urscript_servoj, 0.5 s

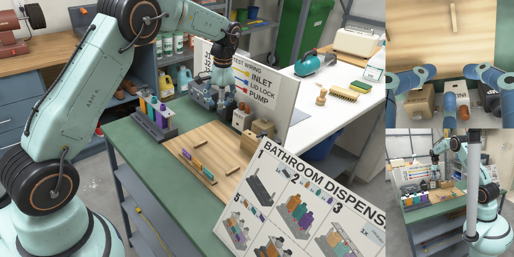R joints 4 35 74 1 66 -42, 589 -38 177, 0 0 -100, 79 61 0, 39, tips 0 -27 146, 24 14 146, -24 14 146. Torso joints 319. Base. Camera -121 -491 679, 63 51 -59, 63 -78 1
servoj([0.0673, 0.6147, 1.2989, 0.0089, 1.1582, -0.7320])
rq_move(185)
set_thumb([0.000, -0.027, 0.146])
set_index([0.024, 0.014, 0.146])
set_middle([-0.024, 0.014, 0.146])
set_torso([0.319])
set_base([0.000, 0.000, 0.0000])

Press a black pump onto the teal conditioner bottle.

servoj([0.2573, 0.7381, 1.1198, 0.0194, 1.2169, -0.9339])
rq_move(184)
set_thumb([0.000, -0.028, 0.146])
set_base([0.000, 0.000, -0.0001])
